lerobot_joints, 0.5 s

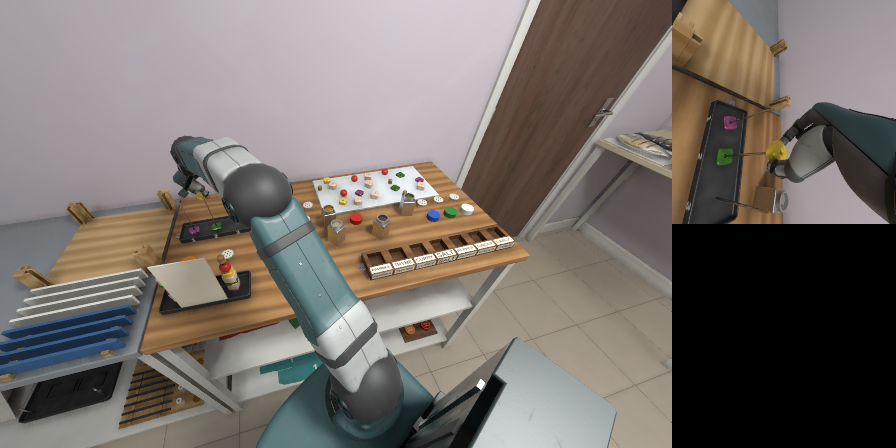R joints -1 39 68 32 -31, 781 6 1024, 15 -31 -94, 91 42 1, 14, tips 15 27 124, 15 66 125, 6 45 64. Torso joints 565. Base. Head -42 44. Camera 1 118 1521, 54 -48 -69, -67 -74 0
{"j1.pos": -0.8, "j2.pos": 38.9, "j3.pos": 67.5, "j4.pos": 31.8, "j5.pos": -30.9, "grip.pos": 14, "thumb_x.pos": 15.0, "thumb_y.pos": 26.5, "thumb_z.pos": 123.8, "index_x.pos": 15.4, "index_y.pos": 66.3, "index_z.pos": 124.9, "middle_x.pos": 6.3, "middle_y.pos": 44.5, "middle_z.pos": 63.8, "t1.pos": 564.8, "forward.pos": 0.0, "left.pos": 0.0, "turn_left.pos": 0.0, "pan.pos": -41.9, "tilt.pos": 44.0}

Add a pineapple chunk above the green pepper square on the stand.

{"j1.pos": -0.6, "j2.pos": 40.4, "j3.pos": 68.9, "j4.pos": 29.8, "j5.pos": -27.9, "grip.pos": 0, "thumb_x.pos": 16.3, "thumb_y.pos": 34.6, "thumb_z.pos": 122.3, "index_x.pos": 16.5, "index_y.pos": 59.2, "index_z.pos": 123.3, "middle_x.pos": 6.3, "middle_y.pos": 44.6, "middle_z.pos": 63.7, "t1.pos": 564.8, "forward.pos": 0.0, "left.pos": 0.0, "turn_left.pos": 0.0, "pan.pos": -41.9, "tilt.pos": 44.0}
